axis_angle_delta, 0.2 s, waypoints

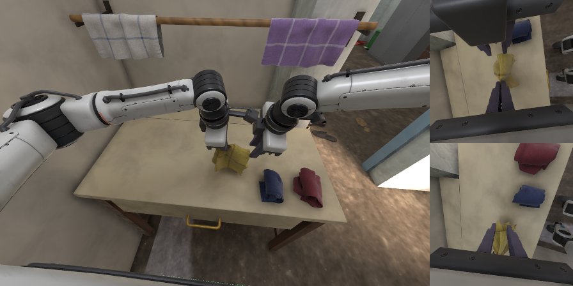R 496 -88 943, 28 13 -95, -96 1 -28, 30. L 498 12 943, 28 -13 -95, -96 1 -28, 3. Base. Head 6 49. Camera 148 8 1358, 66 7 -75, 10 -100 0

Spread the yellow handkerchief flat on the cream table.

right position: -0.2 -0.7 0.4; rotation: 0.93 -0.36 0.00 1.1; gripper: 3.3
left position: 0.0 0.1 0.2; gripper: 0.5
base: 0.0 0.0 0.0
